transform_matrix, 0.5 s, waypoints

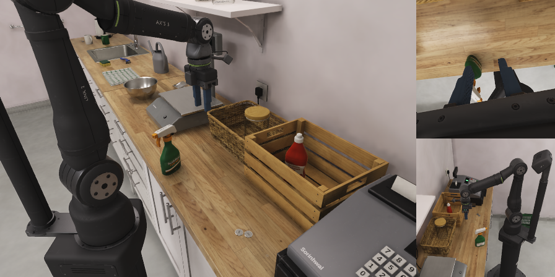R 275 293 251, 1 0 -100, 63 -78 1, 42. Camera 357 -546 630, -7 86 -51, 100 6 -5
matrix: 0.776 0.631 0.010 0.275 0.631 -0.776 -0.002 0.293 0.006 0.008 -1.000 0.251; gripper: 0.042

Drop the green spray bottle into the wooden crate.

matrix: 0.552 0.834 0.002 0.163 0.834 -0.552 0.002 0.293 0.003 0.001 -1.000 0.226
